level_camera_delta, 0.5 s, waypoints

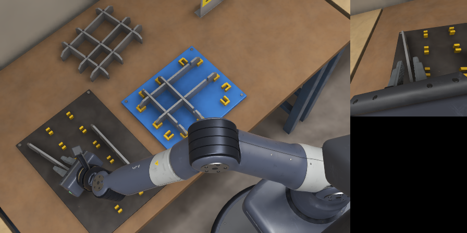R -319 1312 460, -68 58 44, 54 0 84, 24. Base. Camera 2209, -1 91 42, 100 1 0

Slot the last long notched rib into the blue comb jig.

R500504500500500500476 B500500500
